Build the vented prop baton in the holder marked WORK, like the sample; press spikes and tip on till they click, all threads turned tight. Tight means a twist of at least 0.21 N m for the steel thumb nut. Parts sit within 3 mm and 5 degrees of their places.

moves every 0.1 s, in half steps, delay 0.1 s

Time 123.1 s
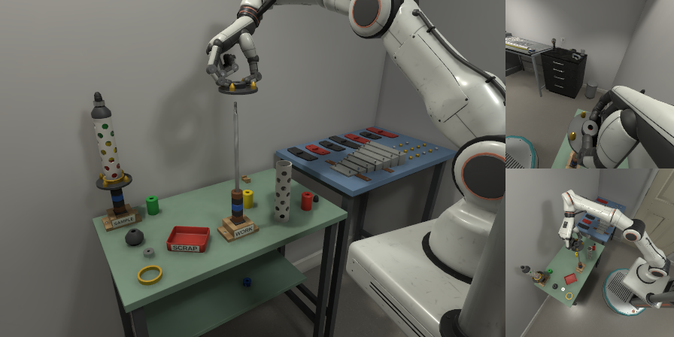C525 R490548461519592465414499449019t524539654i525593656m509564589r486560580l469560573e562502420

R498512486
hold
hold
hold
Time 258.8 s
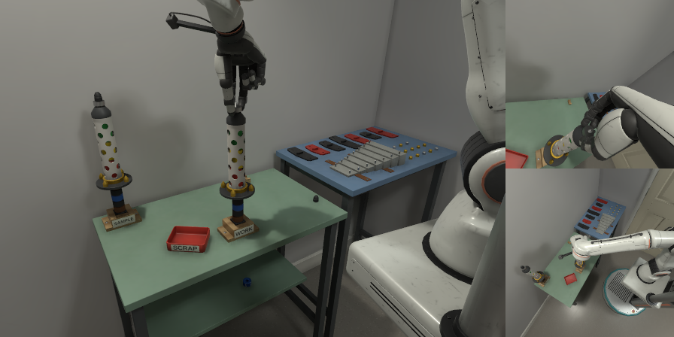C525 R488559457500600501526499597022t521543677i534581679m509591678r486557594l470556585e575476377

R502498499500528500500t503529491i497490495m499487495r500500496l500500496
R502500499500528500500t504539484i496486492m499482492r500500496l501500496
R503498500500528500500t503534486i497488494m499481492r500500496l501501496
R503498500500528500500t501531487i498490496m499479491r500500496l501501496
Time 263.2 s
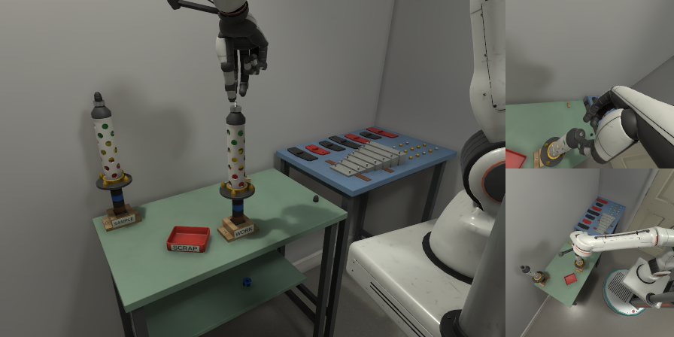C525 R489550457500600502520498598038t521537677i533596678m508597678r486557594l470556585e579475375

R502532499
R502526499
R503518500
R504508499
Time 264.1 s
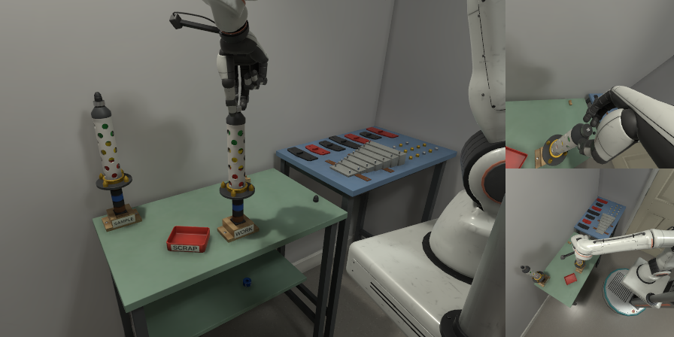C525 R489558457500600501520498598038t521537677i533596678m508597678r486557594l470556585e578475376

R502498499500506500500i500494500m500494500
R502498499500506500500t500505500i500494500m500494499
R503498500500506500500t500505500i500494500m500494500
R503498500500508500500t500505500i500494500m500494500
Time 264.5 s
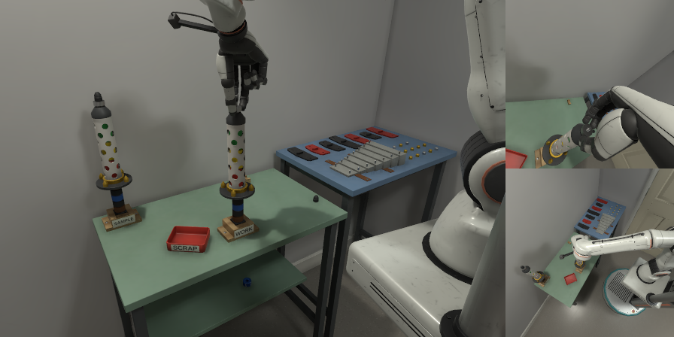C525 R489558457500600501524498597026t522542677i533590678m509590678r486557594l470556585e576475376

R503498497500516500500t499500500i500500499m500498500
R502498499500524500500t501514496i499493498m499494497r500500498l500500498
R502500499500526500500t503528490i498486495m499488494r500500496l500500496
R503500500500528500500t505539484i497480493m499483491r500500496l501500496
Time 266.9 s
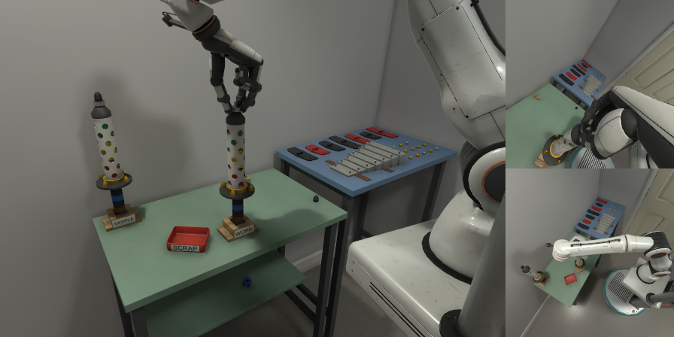C525 R488558457501600501580499560015t524548676i535585678m507584677r486560580l469560573e557486386

hold
R504496499500482500500t507530489i495481493m500487494
R506494500500466500500t503513497i498492498m500494498
R506492498500474500500t499500500i501500500m500501500
R504494499501490502500t498499500i500501500
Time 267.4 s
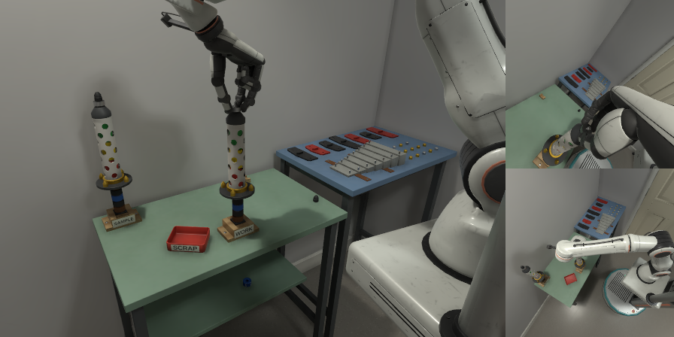C525 R489558457501600501572499569016t526547676i535586678m507583677r486560580l469560573e560484384

Rt498499499i500501499m500503500
Rt498499499i499501499m500503500
Rt499497499i500504499m500505500r500500501l500500501
Rt498492500i499508500m501510500r500496504l500500504
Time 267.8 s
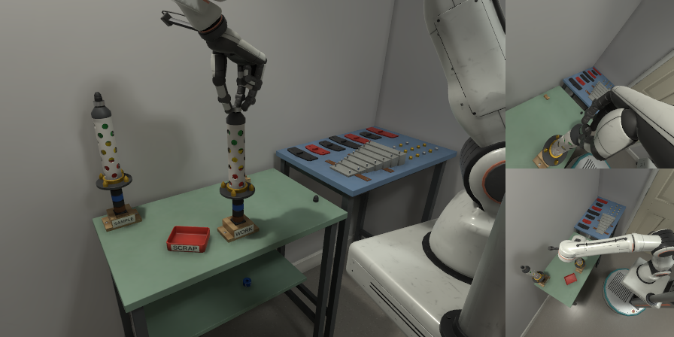C525 R489558457501600501569499573021t525545676i536588678m507586677r486560580l469560572e562482383

Rt497492500i499507500m502510500r500497509l501497507
R502498499t498496501m502505501r500499506l502495506
R502488499i499500501r500500504l501497506
R503470500i499499500r500500503l501498504
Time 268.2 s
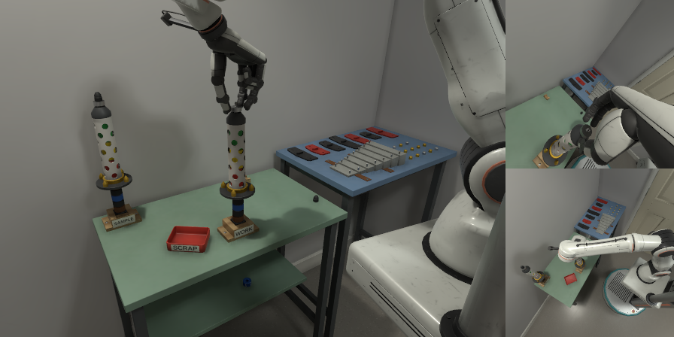C525 R489558457501600501569499572038t522537676i535596678m509596677r486557587l469557579e562482383

R507452502500504500500t499505500i499495500m500496500r500499506l500500505
R514444507500508500500t500505499i499498499m500498499l501500503
R528458520500514500500t500513497i499494499m500494498r500501500l501501499
R550482539500524500500t500501500i500499500m500499500r500500501l501501500
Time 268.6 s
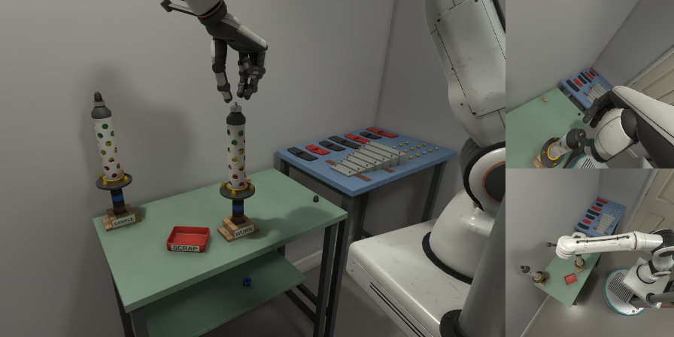C525 R490549458501600501571499570031t522541676i534592678m509593678r486557592l470555584e562482384

R566518551499534498500t500507498i500496499m500496499r500500499l500501498
R572552554499542498500t499495502i501501501m500501501r500500502l500500502
R572578552500546500500t500502500i500499500m500498500r499500500l500499500
R569592549500548500500t500495502i500502501m500501501r500500502l500499501
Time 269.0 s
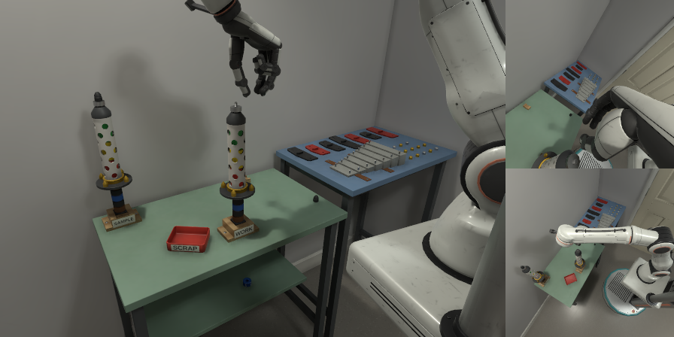C525 R502552468501600500586499551021t522547675i533589677m509590677r486557592l470556583e562484389

R564596545500548500500r500500501
R561600542500546500500
R560604541502546499500
R561604542502546499500
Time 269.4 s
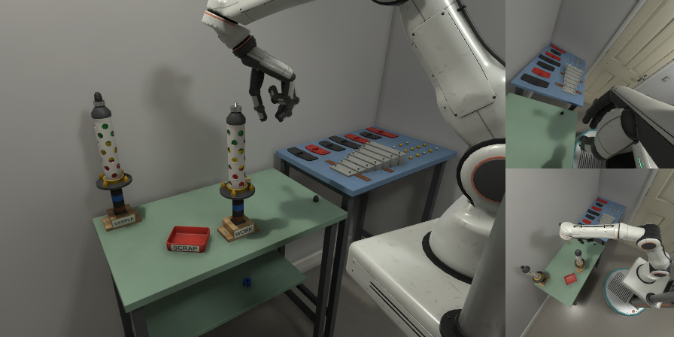C525 R515573478500600500598500518027t522542677i533591678m509591678r486557594l469555584e560490400

R560602541500546500500
R560600541500544500500
R558602542500544500500
R558602542501544502500
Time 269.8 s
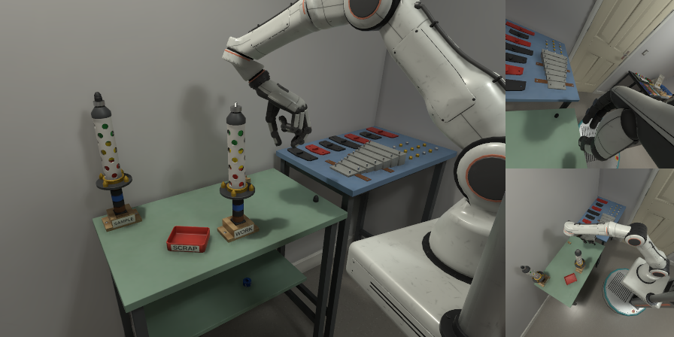C525 R528596488501600500598499483027t522542677i533591678m509591678r486557594l469555584e558501414

R559600544501544502500
R557594543501542502500
R555596542501540502500
R556596539501540502500
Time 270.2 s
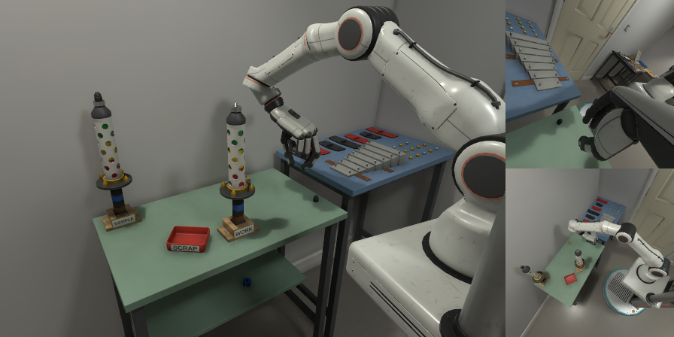C525 R539618498501600499587498451027t522542677i533591678m509591678r486557594l469555584e559516429

R552588532501536502500
R544576523501526502500
R533558514501518502500
R522538504501510502500
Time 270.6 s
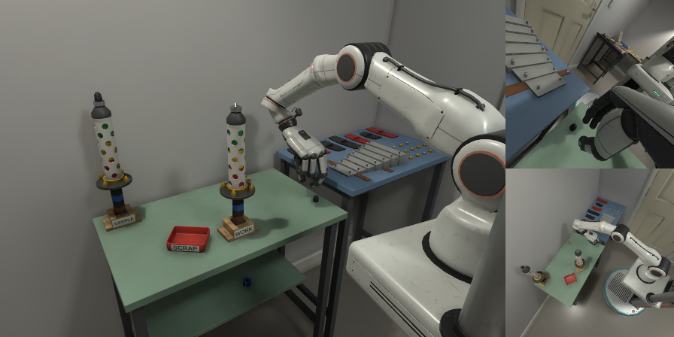C525 R550638505501600498571498430027t522542677i533591678m509591678r486557594l469555584e564533440

R511518498
hold
R502498499503500500500
hold
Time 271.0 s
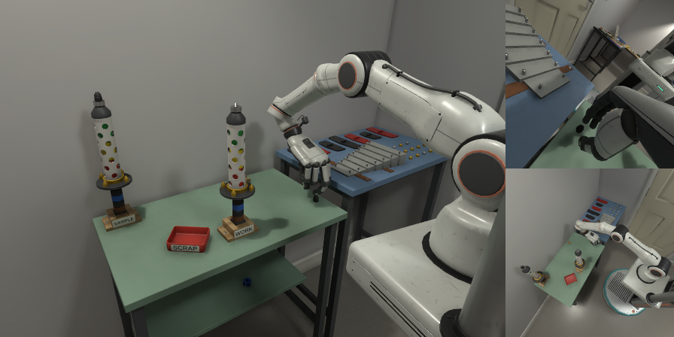C525 R553644505501600498568498427027t522542677i533591678m509591678r486557594l469555584e565536442

hold
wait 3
R499498498
hold
R500498497
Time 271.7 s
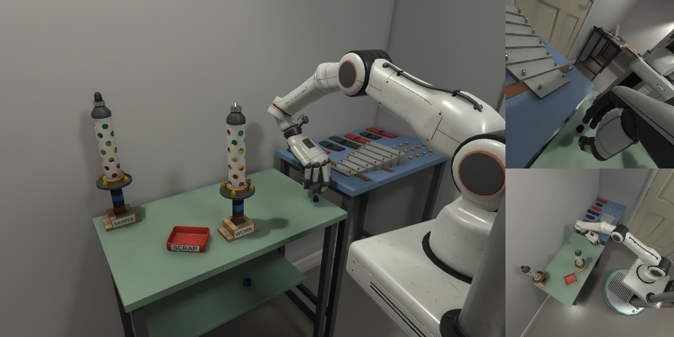C525 R553644505501600499568499427027t522542677i533591678m509591678r486557594l469555584e565536442

hold
hold
hold
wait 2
R513512494
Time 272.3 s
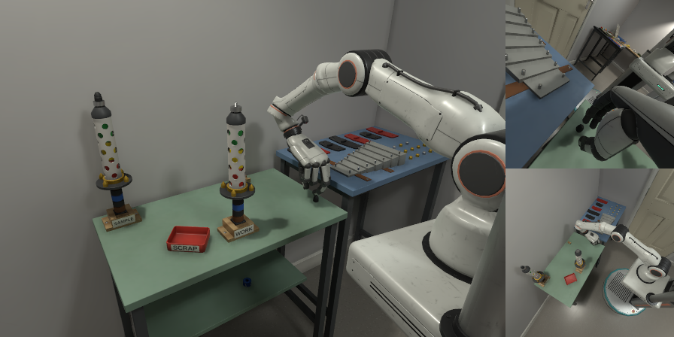C525 R553644505501600499568499427027t522542677i533591678m509591678r486557594l469555584e565536442

R523524490
R519532491
R512530495t500504500i500497500m500498500
R505520496t500506500i500495500m500495500
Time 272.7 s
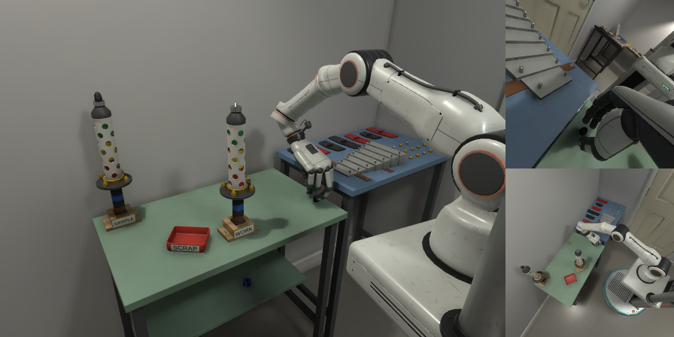C525 R556650504501600499568499426027t522542677i533591678m509591678r486557594l469555584e566536442

R502506499t500506500i500495500
R502500499t500505500i500495500m500495500
Rt500505500i500495500m500495500
Rt499505500i500495500m500495500
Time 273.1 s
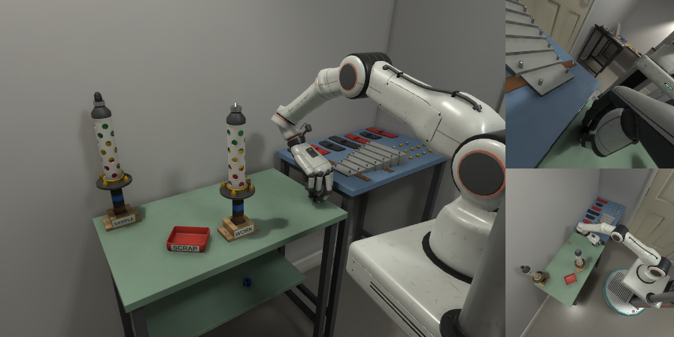C525 R556652504501600499568499427015t522549677i533585678m509585678r486557594l469555584e566537443

Rt499505500i500494500m500495500
Rt500502499i500499499m500499499
Rt501510496i499496498m500496498r500500498l501501499
Rt502519493i498493497m499493496r500500496l501501496
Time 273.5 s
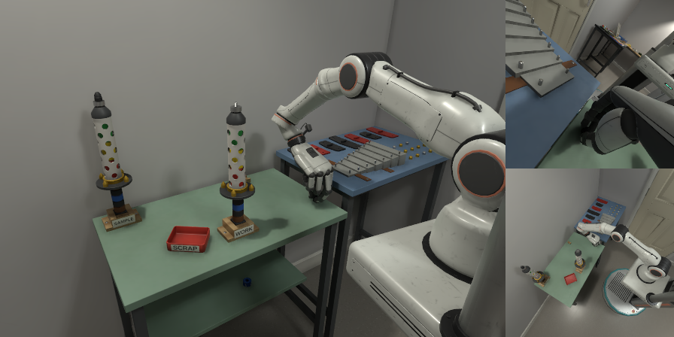C525 R556652504501600499568499427010t521550677i534582678m509582678r486557594l469555584e566537443

Rt503524491i498489496m499490495r500500496
Rt502521492r500500496l501501496
Rt502520493i498488496r500500496l501501496
Rm500492497r500500496
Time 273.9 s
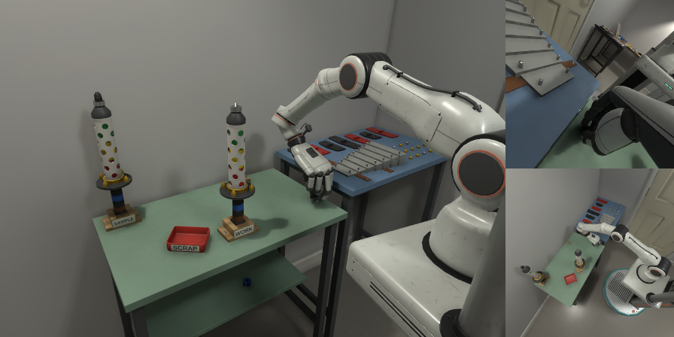C525 R556652504501600499568499427005t522555675i534582678m508580676r486557589l470556580e566537443

R502494499r500501496l500501497
R502478499r500501496l500501497
R499458498500498500500
R492444494498494501500i497487495r499501496l500501497
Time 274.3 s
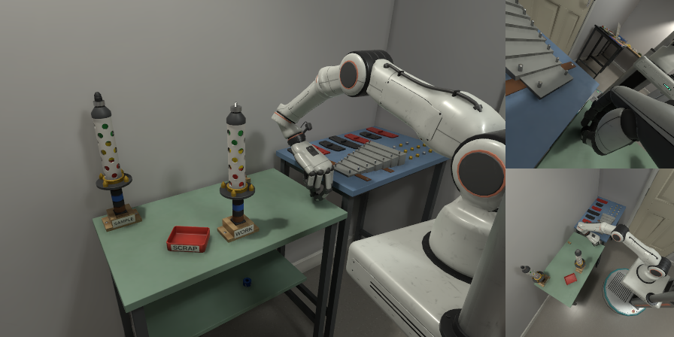C525 R556649504501600499568499427005t522555676i535582678m508580677r486558584l470558575e566536442

R480436486498488501500
R461420473500478500500
R444404464502470499500r500502498l500501499
R433396457500466497500
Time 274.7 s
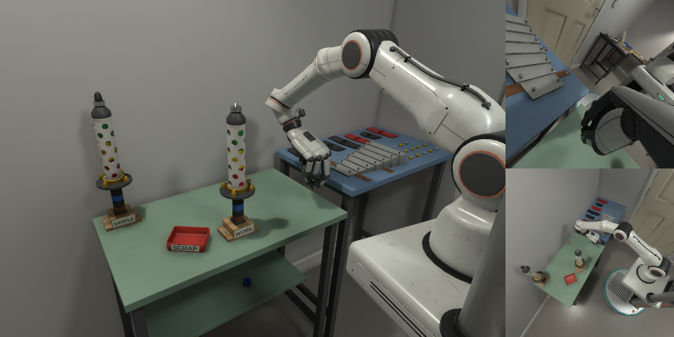C525 R550634500500600500577500436005t522555676i535582678m508580677r486558581l469559573e565525437

R433396457499466498500
R435398459499464498500
R435394459499462498500
R435392459499462498500
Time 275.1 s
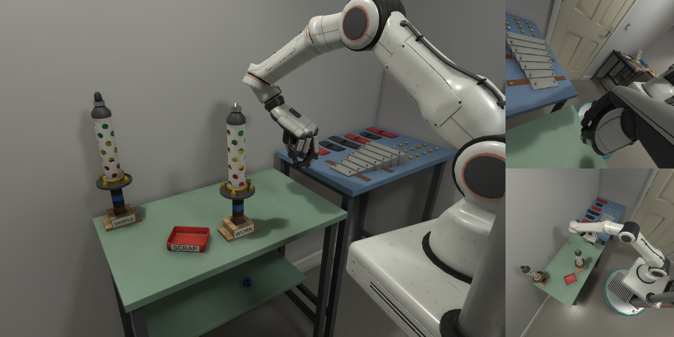C525 R536611491500600500591500459005t522555676i535582678m508580677r486560580l469560572e559509424

R436390460499462498500
R436390460499462498500
R439392461499460498500
R438392459500458500500
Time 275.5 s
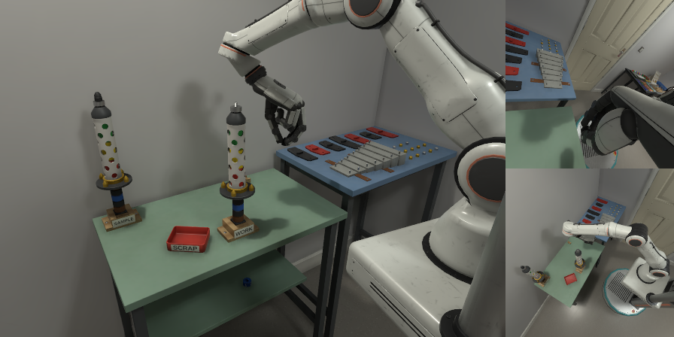C525 R522587482501600500599499487005t522555676i535582678m508580677r486560580l469560572e557498411

R436394458500460500500
R432398453500460500500
R428402448500458500500
R427412444500458500500
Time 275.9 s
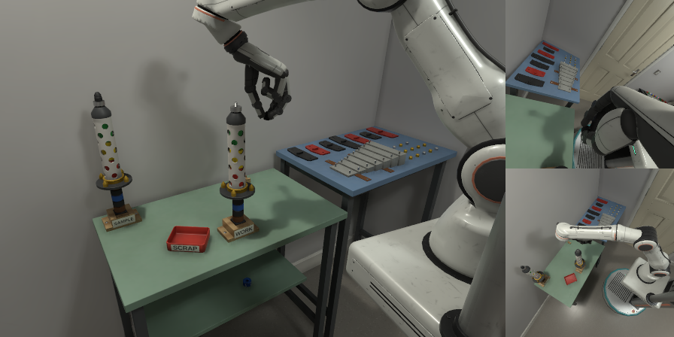C525 R507565473501600501598499518005t522555676i535582678m508580677r486560580l469560572e557491399

R429422443500460500500t502518494i496486495r499501499
R435436448500464500500
R444450454498468501500
R461476468498476501500
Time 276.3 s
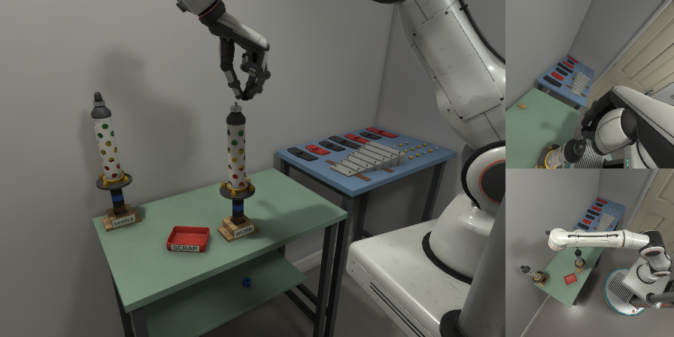C525 R492549461501600501589498545006t522554676i534582678m508580677r485561579l469560572e555489391

R479496482498484501500
R492504491500492503500
hold
hold
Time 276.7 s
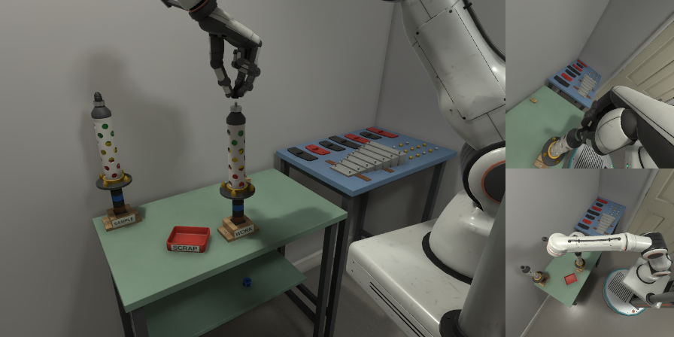C525 R488548457500600500584499554006t522554676i534582678m508580677r485561579l469560572e555488388

R503498500500500500500
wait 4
R504498499
hold
R504496499
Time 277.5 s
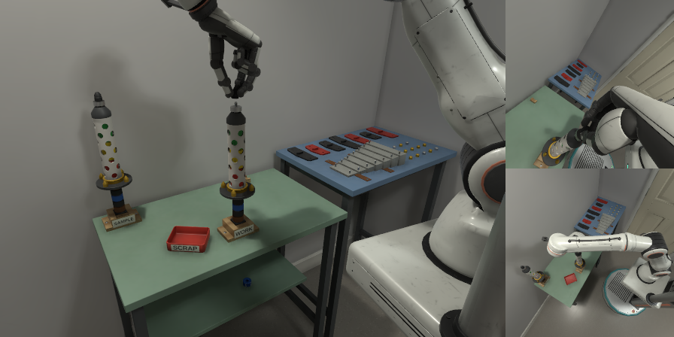C525 R488548457500600500584499554006t522554676i534582678m508580677r485561579l469560572e555488388

hold
R504498499
hold
hold
Rm500494497r500501500
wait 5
R503500497t504528489i496481492m500489495
R503504497t504530488i496480492m500488495
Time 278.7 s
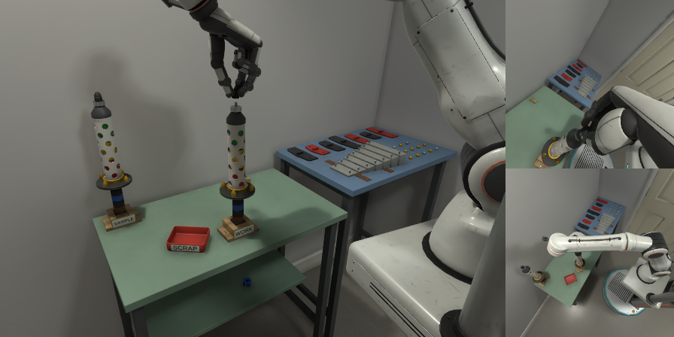C525 R488548458500600500584499554006t522554676i534582678m508580677r486561579l469560572e555487388

R503508495t504531487i495479491
R503510495m500487494
R503508495503500500500
R503508497
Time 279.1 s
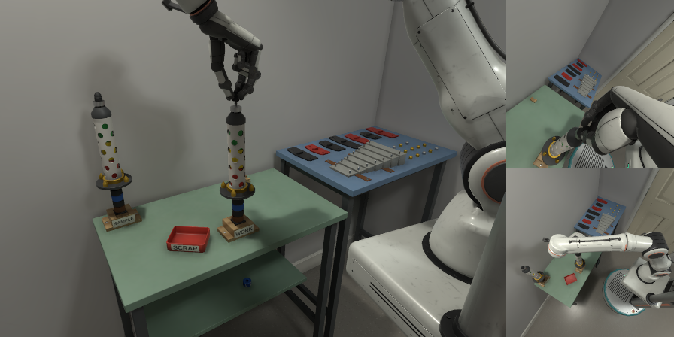C525 R488550457501600500584499554005t522555676i533582678m508580677r486561579l469560572e555487387

R503508497
R503510500
R503510500
R503510500
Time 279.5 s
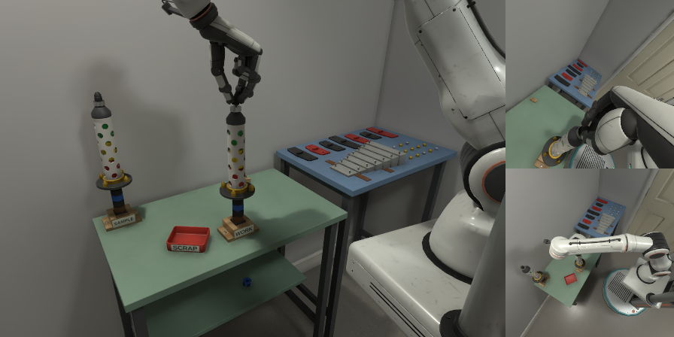C525 R488553457501600502584498554005t522555676i533582678m509580677r486561579l469560572e555487387

R503510497
R503514497
R502518499
R502522499
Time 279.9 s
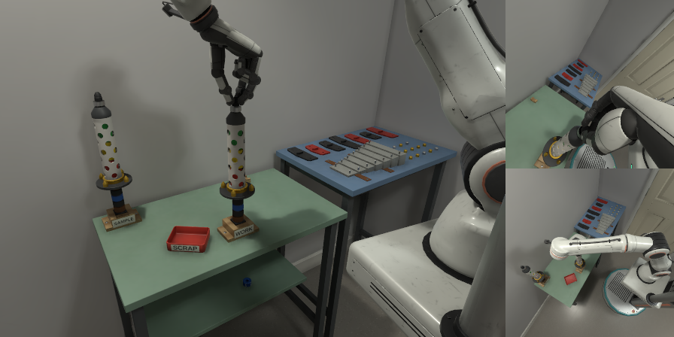C525 R488553457500600502584499554005t522555676i533582678m509580677r486561579l469560572e555487387

R502526499497500500500t503532486i497483493m499486493
R502530499
R501500502500500500500
R503498500499500498500
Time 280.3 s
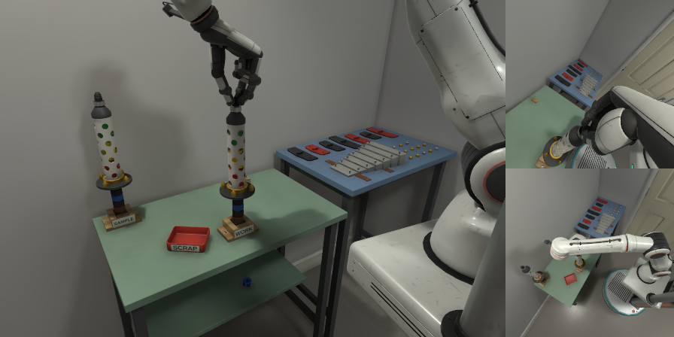C525 R488554457500600503584499554005t522555676i534582678m508580676r486561579l469560572e555487387

hold
R504500499498500501500
hold
hold
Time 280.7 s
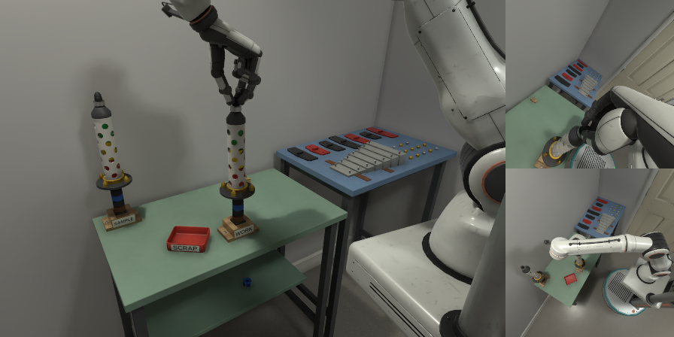C525 R488553457501600502584498554005t522555676i534582678m508580677r486561579l469560572e555487387

R503500497t503527489i497485495m500488494
R503498497497500500500t501511496i499494498m500495498
Rt500499500i500501500m500501500
Rt500499500
Rt500499500i499502500m500502500
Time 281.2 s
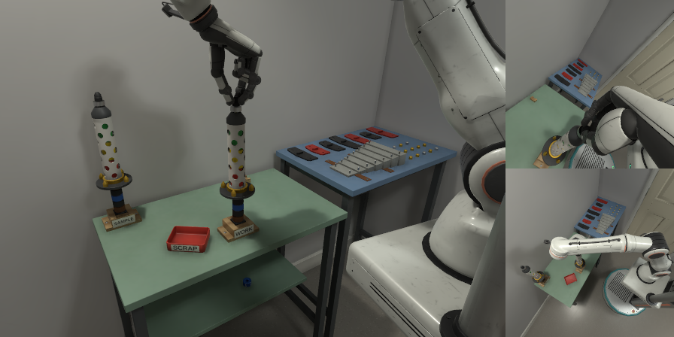C525 R488553457501600501584499554006t522554676i535583678m508580677r486561579l469560572e555487387

Rt500499500i500502500m500503500
Rt500496500i500504500m500505501r500500501l500500501
Rt500489500i500508500m501511501r500499502l500500504
Ri499507500r500497508l501497507
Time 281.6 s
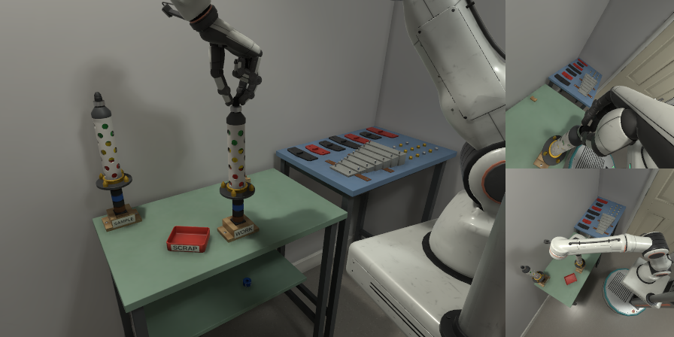C525 R488554457501600501584499554012t522551676i534586678m508583677r486561580l469560573e555487387

Rt500493500i499503500m501505500r500498505l501496508
Rr500498509l501497506
R503484500t500500501r500499507l501500502
R504466499t500498501i500501500m500501500r500499506l501500502
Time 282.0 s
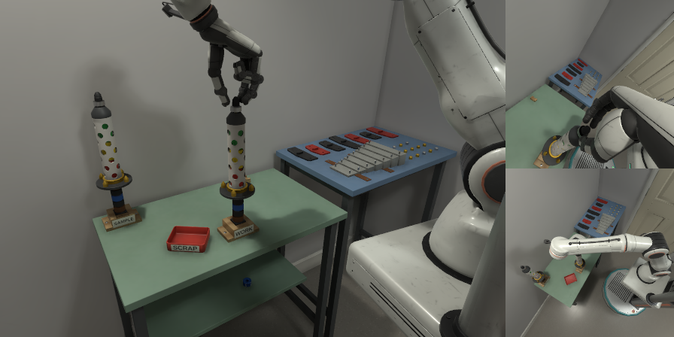C525 R488553457501600501584499554029t522542676i533592678m509592678r486558587l469556581e555487387

R507452486t500493500i500507500m500507500l501500502
R512446468t500487500i500513500m500513500r500500502
R523456435t500483500i500516500m500517500r500500501l500500502
R535478400t500485500i500514500m500514500
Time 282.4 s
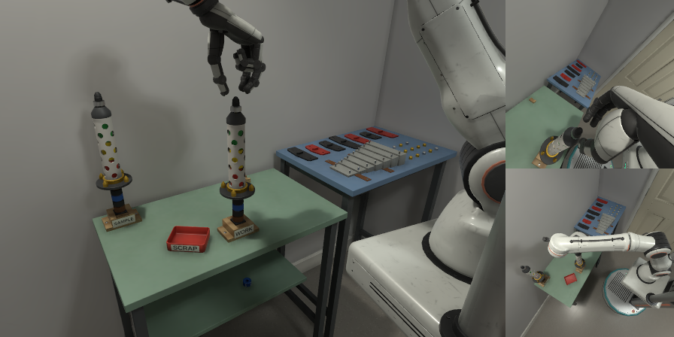C525 R489544454500600501584499554042t522535677i533598678m509598678r486557593l470556583e557486385

R542490381
R542492381t500496500
R538492395499500498500
R533494413
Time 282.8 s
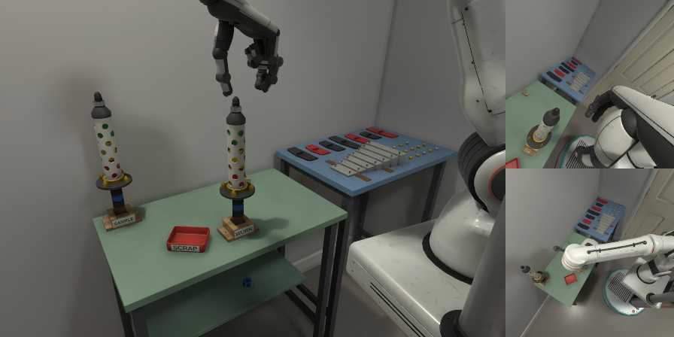C525 R497541431500600502584499555070t522521677i533612678m509612678r486557594l469556584e570477374

R526498435
R517500459
R508500479
R505498493
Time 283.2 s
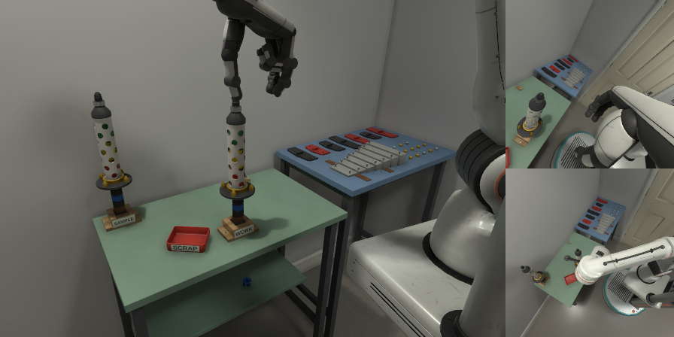C525 R502540416500600502584499555070t521520677i533612678m509612678r486557594l469556584e578474369

hold
R503500500
hold
hold
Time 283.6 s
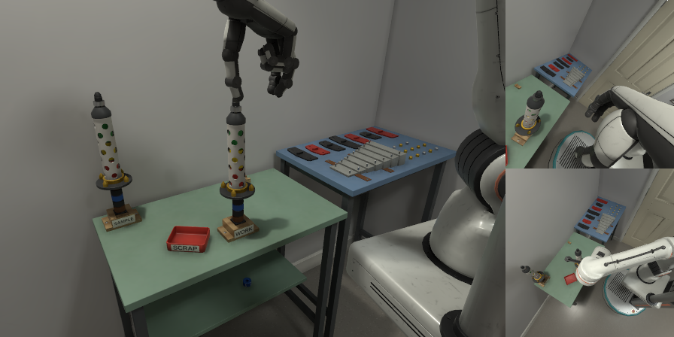C525 R502540415501600501584499555070t521521677i533612678m509612678r486557594l469556584e578474369

hold
R501500502
hold
hold
hold
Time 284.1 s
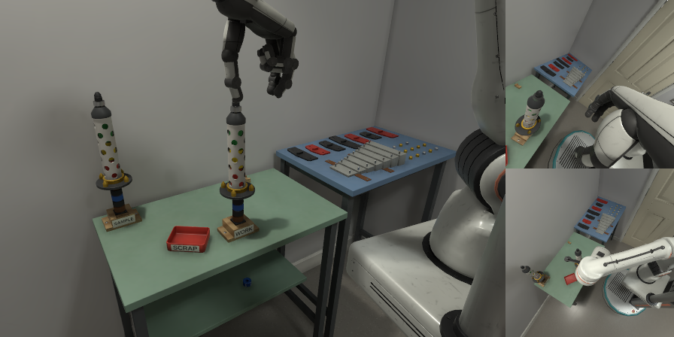C525 R502540415501600501584499555070t521521677i533612678m509612678r486557594l469556584e578474369

hold
hold
hold
hold
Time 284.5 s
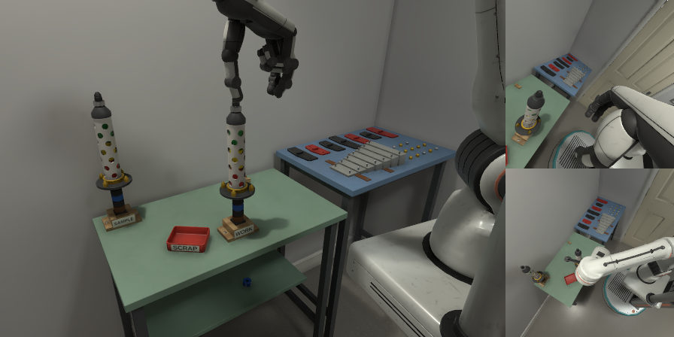C525 R502540415501600501584499555070t521521677i533612678m509612678r486557594l469556584e578474369

hold
hold
hold
hold
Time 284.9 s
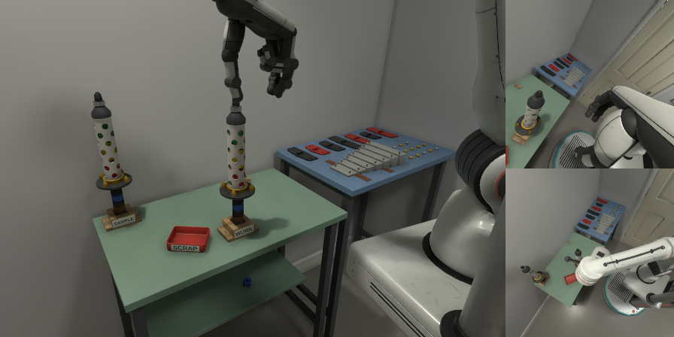C525 R502540415501600501584499555070t521521677i533612678m509612678r486557594l469556584e578474369

done
